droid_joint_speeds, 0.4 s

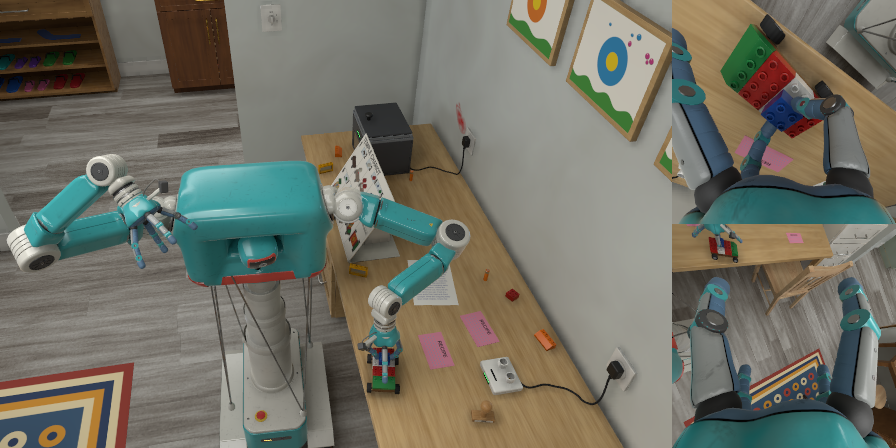R joints 88 72 -11 127 -68 93 -37, 315 -181 534, 51 55 -67, 62 -77 -16, 126, tips 0 -73 123, 72 0 123, 0 72 123, -72 0 123. L joints 35 75 -46 128 -114 83 -42, 363 347 74, 12 3 -99, -17 -98 -5, 24, tips 0 19 121, 97 0 107, 0 -19 122, -97 0 107. Torso joints 411. Base. Camera 1267 83 1412, -74 10 -67, 12 99 1

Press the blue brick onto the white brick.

[0.00, 0.00, -0.01, 0.00, 0.00, 0.00, 0.00, 0.00, 0.000, 0.000, 0.000, 0.000, 0.000, 0.000, 0.000, 0.000, 0.000, 0.000, 0.000, 0.000, -0.02, -0.02, -0.02, -0.02, -0.04, -0.03, -0.01, 0.92, 0.000, 0.000, 0.000, 0.000, 0.000, 0.000, 0.000, 0.000, 0.000, 0.000, 0.000, 0.000, 0.000, 0.000, 0.000, 0.000]
